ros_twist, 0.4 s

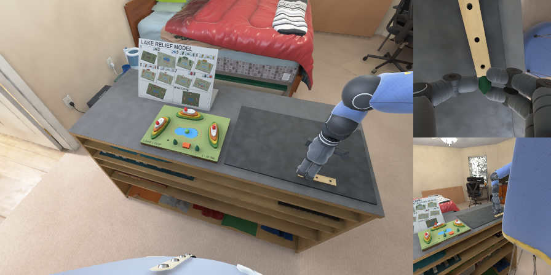R 580 -290 52, 1 1 -100, -93 37 0, 10, tips 0 -17 158, 15 15 160, -15 16 160. Base. Camera 130 6 721, 61 13 -78, 20 -98 -1

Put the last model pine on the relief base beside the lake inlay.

twist: {linear: {x: 0.020, y: 0.215, z: 0.075}, angular: {x: 0.00, y: 0.00, z: 0.00}}
gripper: {position: 0.005}
thumb: {thumb_x: 0.000, thumb_y: 0.003, thumb_z: -0.003}
index: {index_x: 0.000, index_y: -0.001, index_z: 0.003}
middle: {middle_x: 0.000, middle_y: 0.000, middle_z: 0.000}
cmd_vel: {linear: {x: 0.000, y: 0.000}, angular: {z: 0.000}}
